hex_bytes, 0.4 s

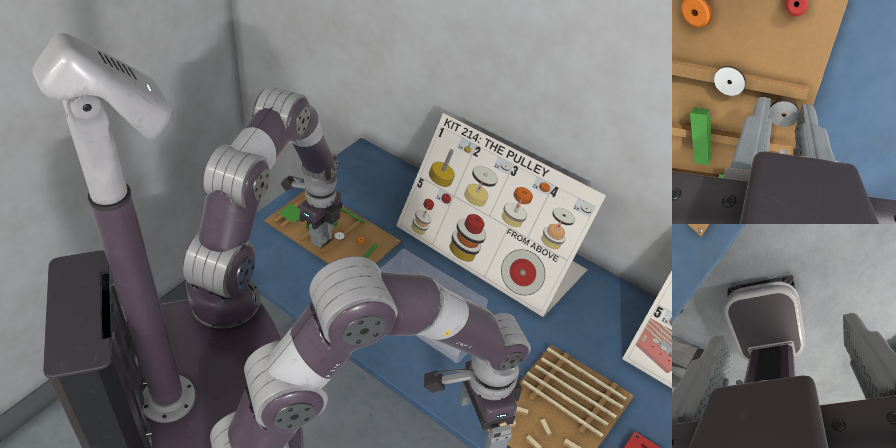R 227 1086 638, 0 100 0, 23 0 -97, 94. L -41 1279 1255, -1 100 0, -65 0 -76, 24. Base. Camera 1319, 0 70 71, 100 0 0

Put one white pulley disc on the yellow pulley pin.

800800800800800800000B0FA8974F8037FE6ACD42800800800
